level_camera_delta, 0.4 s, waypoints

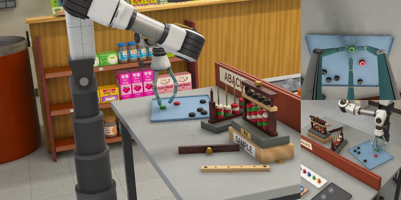R 10 579 1982, 0 100 0, 50 0 87, 43, tips 0 -28 199, 24 14 200, -24 14 200. Base. Camera 1468, -2 28 96, 100 8 0

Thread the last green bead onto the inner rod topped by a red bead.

R498505503501500500501t500500500i500500500m500500500 B500499500
